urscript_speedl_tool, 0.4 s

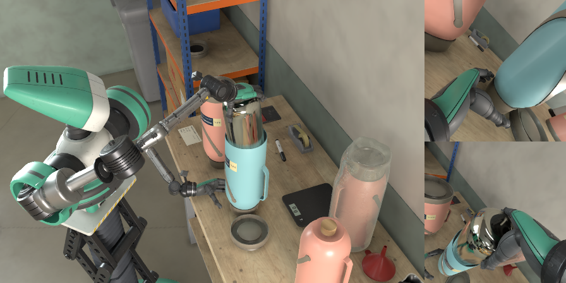R 58 972 1226, 13 98 15, 70 -20 68, 96, tips 15 -15 121, 23 118 116, 3 115 120, -12 112 119, -28 110 98. L 2 1441 1258, 79 19 -58, -59 -2 -81, 96, tips 15 16 121, 21 -110 122, 4 -110 123, -12 -111 120, -28 -107 100. Camera 2393, -3 67 74, 100 4 0

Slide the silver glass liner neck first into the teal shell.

speedl(in_tool([-0.006, -0.006, 0.087, 0.06, 0.00, 0.12]), a=5) # right
rq_move(0) # right
set_thumb([0.000, 0.000, 0.000]) # right
set_index([0.000, 0.000, 0.000]) # right
set_middle([0.000, 0.000, 0.000]) # right
set_ring([0.000, 0.000, 0.000]) # right
set_little([0.000, 0.000, 0.000]) # right
speedl(in_tool([0.000, 0.000, 0.000, 0.00, 0.00, 0.00]), a=5) # left
rq_move(0) # left
set_thumb([0.000, 0.000, 0.000]) # left
set_index([0.000, 0.000, 0.000]) # left
set_middle([0.000, 0.000, 0.000]) # left
set_ring([0.000, 0.000, 0.000]) # left
set_little([0.000, 0.000, 0.000]) # left
